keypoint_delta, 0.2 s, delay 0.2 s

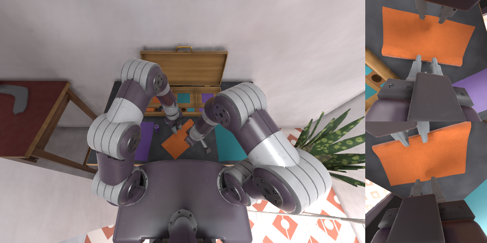R 46 723 294, -15 98 15, 71 0 70, 27. L -32 724 366, 14 98 -16, -71 -1 -70, 27. Base. Head 0 60. Camera 1576, 0 87 50, 100 0 0

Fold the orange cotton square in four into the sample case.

R497525500486500484512500518 L501505499484500486515500516 B500500500 E500499
